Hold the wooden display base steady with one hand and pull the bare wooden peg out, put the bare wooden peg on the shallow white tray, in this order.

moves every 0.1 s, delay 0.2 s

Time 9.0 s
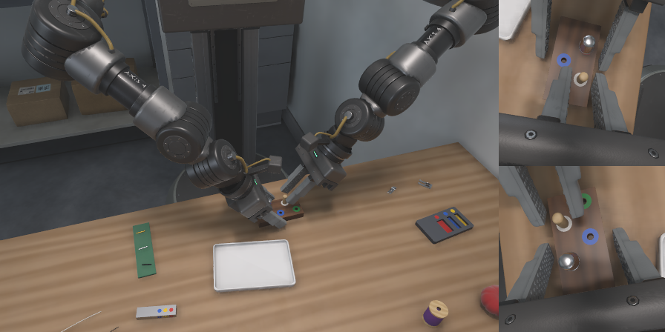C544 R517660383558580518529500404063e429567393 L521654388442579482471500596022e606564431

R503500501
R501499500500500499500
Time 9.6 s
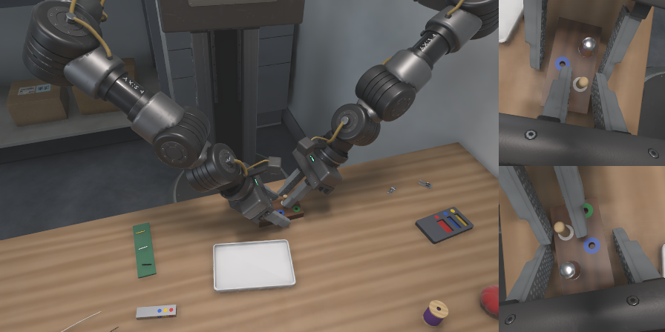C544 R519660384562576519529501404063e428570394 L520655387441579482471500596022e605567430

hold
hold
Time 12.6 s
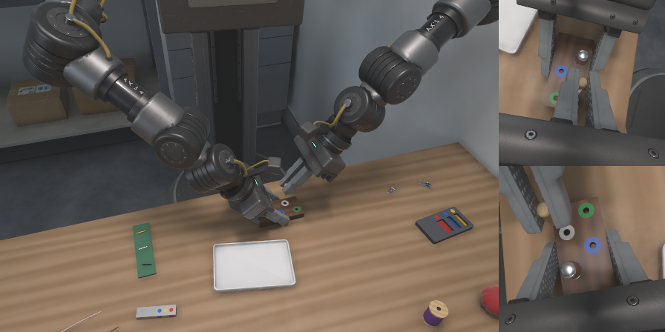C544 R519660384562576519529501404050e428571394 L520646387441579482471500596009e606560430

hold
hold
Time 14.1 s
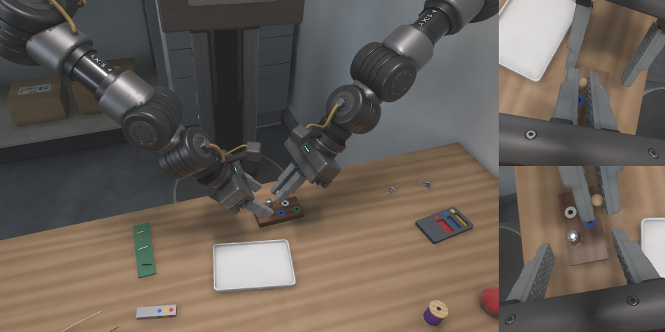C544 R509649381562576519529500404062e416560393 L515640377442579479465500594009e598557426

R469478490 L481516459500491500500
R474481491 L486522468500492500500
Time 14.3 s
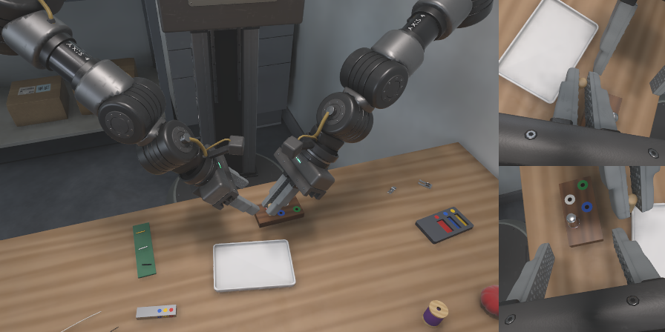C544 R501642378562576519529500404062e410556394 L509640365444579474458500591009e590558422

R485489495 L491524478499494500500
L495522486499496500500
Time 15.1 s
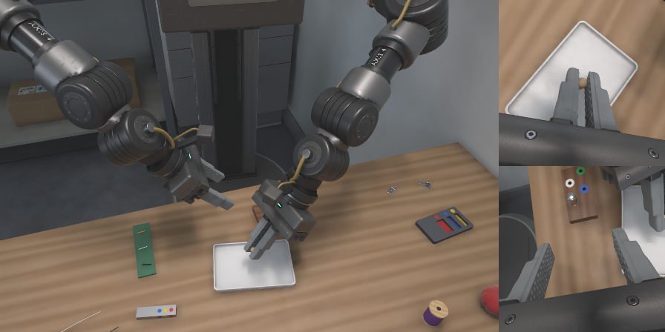C544 R490635375562576519529501404062e402550396 L502650351448579468447500585009e575568418

L500510500
L500510500
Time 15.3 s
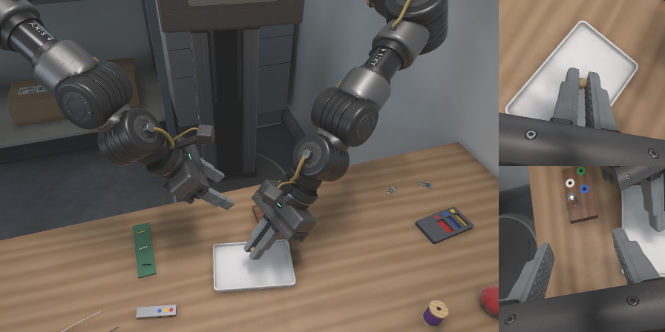C544 R490635375562576519529501404062e402551396 L502650351448579467447500585009e575569418

L500508501
L500507501
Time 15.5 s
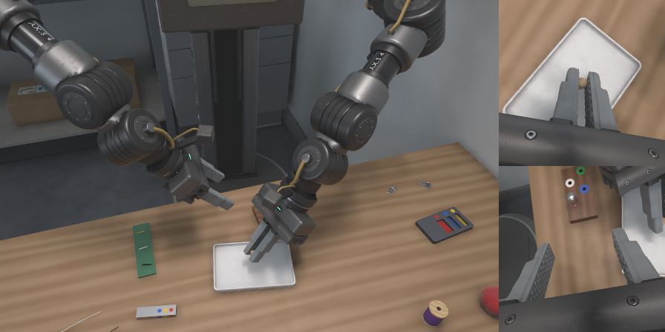C544 R490635375562576519529501404062e402551397 L502653350448579467447500585009e574570418

L501505500
L501505500
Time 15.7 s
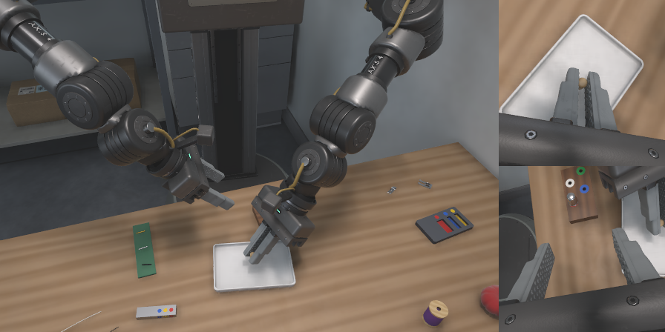C544 R490635375562576519529501404062e402551396 L502655351448579468447500585009e574571418

hold
hold
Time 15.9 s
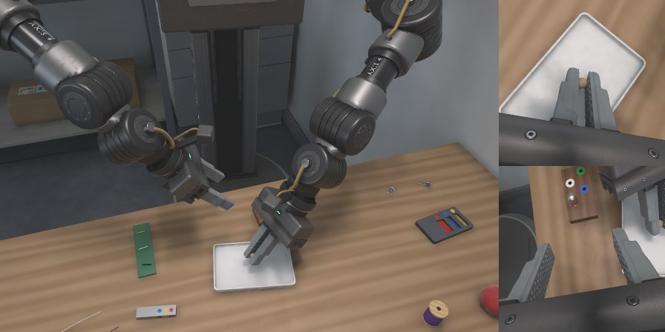C544 R490635375562576519529501404062e402551396 L502655350448579467447500585009e573572418

hold
L500500500500500500521
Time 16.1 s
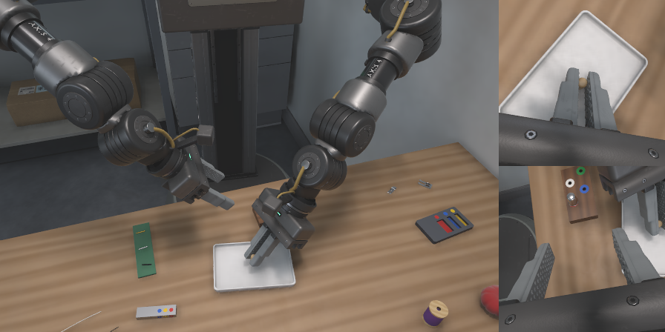C544 R490635375562576519529501404062e402551396 L502656351448579467447500585009e573573418

hold
hold
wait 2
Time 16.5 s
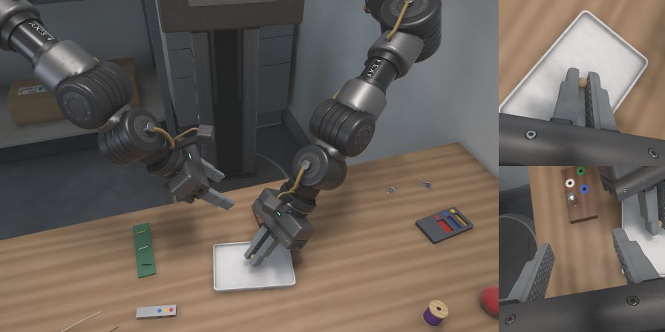C544 R490635375562576519529501404062e402551397 L502656350448579467447500585011e573573418

hold
L500499501
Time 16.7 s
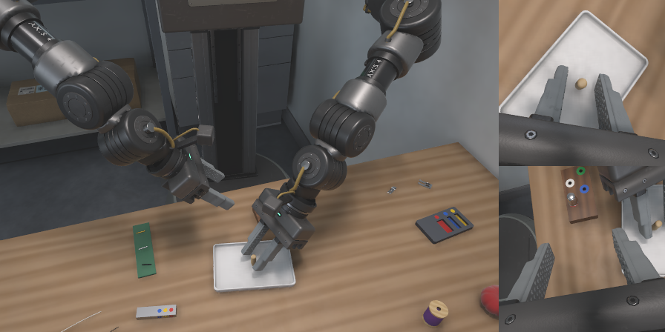C544 R490635375562576519529501404062e402551397 L502656350448579467447500585030e573573418

L502495502
L505490504
L509484506e514485501
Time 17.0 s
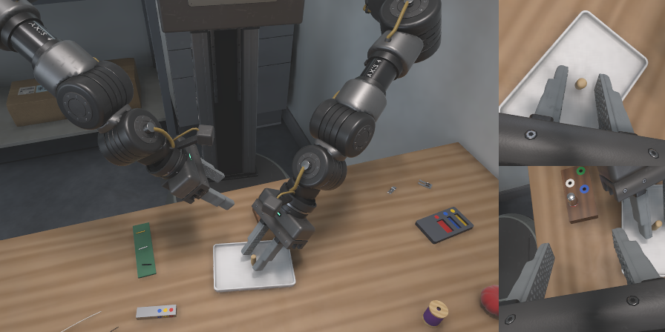C544 R490635375562576519529501404062e402551396 L502656351448579468447500585030e573573418

L512479507e517479502
L514474508e520477503
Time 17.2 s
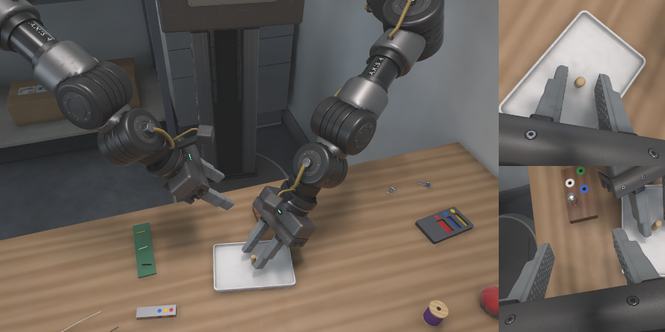C544 R490635375562576519529501404062e402551396 L503655351448579467447500585030e575572418

L515470510
L515467511
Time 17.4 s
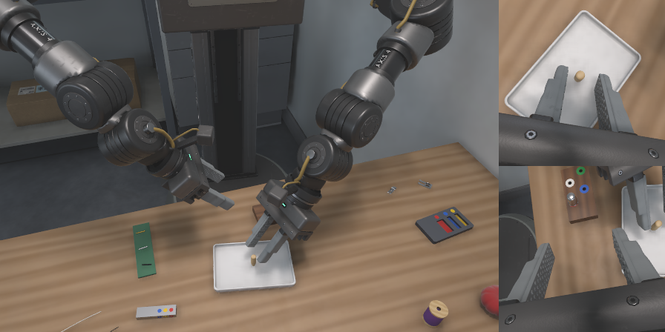C544 R490635375562576519529501404062e402551396 L505651352448579467447500585030e578568419

L515465510
L514468509
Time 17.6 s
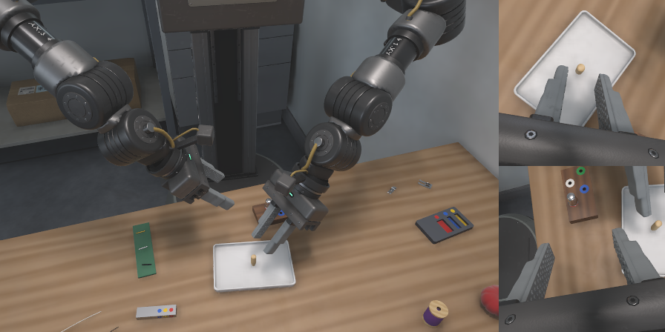C544 R490635375562576519529501404062e402551397 L508646354448579467447500585030e582564419

L511473507
L508483505
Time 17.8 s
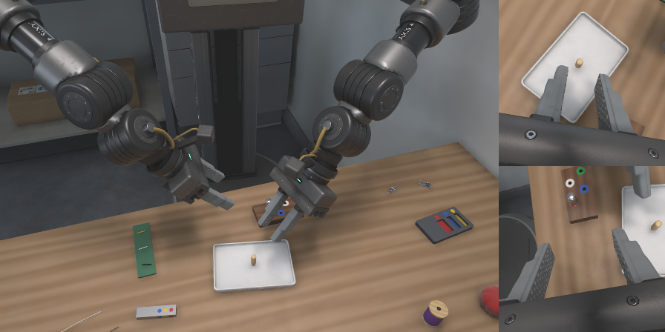C544 R490635375562576519529501404062e402551397 L511639356448579467447500585030e587559421

hold
hold
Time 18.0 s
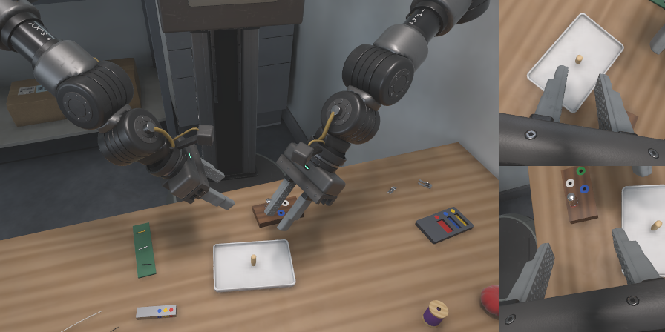C544 R490635375562576519529501404062e402551397 L513634358448579467447500585030e590555422

hold
hold
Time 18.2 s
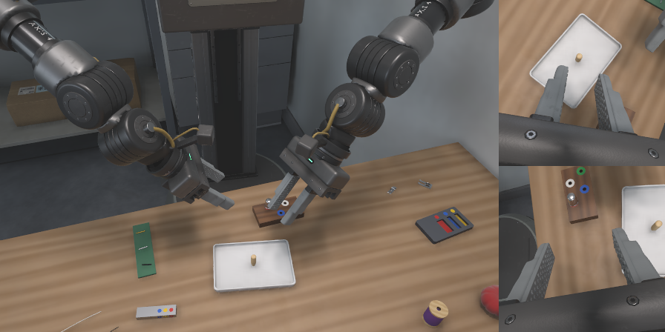C544 R490635375562576519529501404062e402551397 L514632358448579467447500585030e592554423

hold
hold
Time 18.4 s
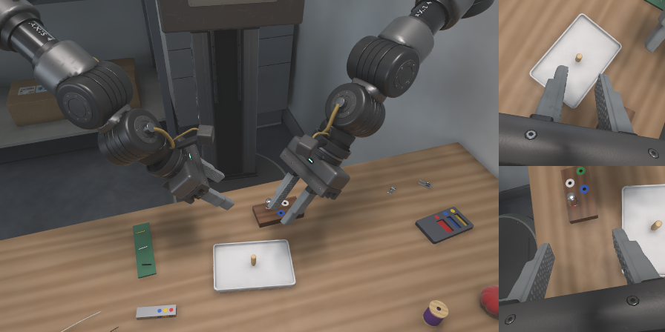C544 R490635375562576519529501404062e402551397 L514632358448579467447500585030e591554423

hold
hold
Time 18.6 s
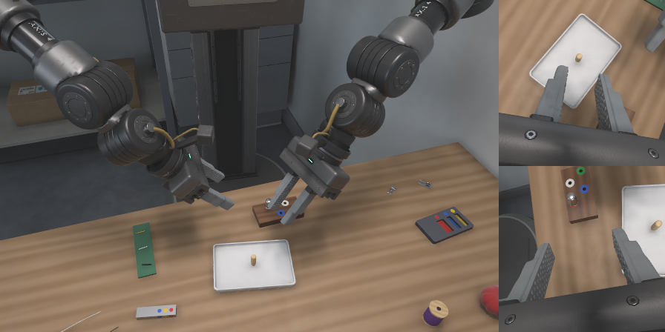C544 R490635375562576519529501404062e402551397 L514632358448579467447500585030e591554423

hold
hold
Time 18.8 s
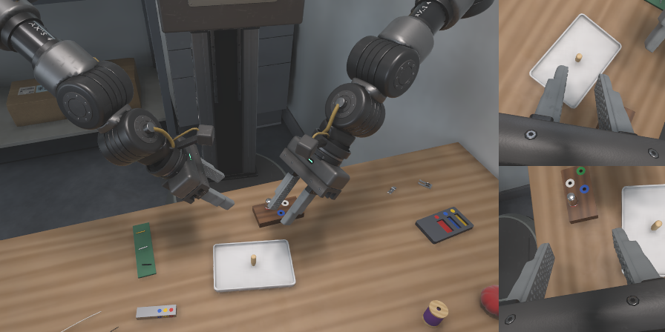C544 R490635375562576519529501404062e402551397 L514632358448579467447500585030e591554423

hold
hold
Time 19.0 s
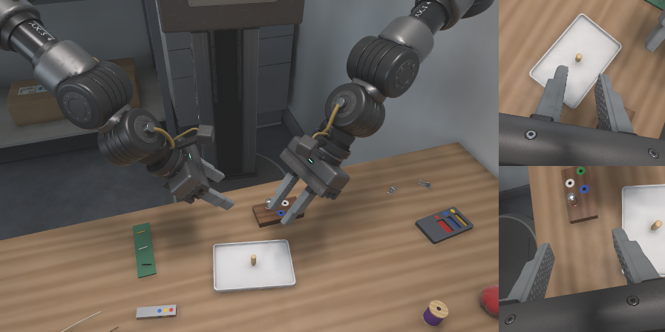C544 R490635375562576519529501404062e402551397 L514632358448579467447500585030e591554423

done
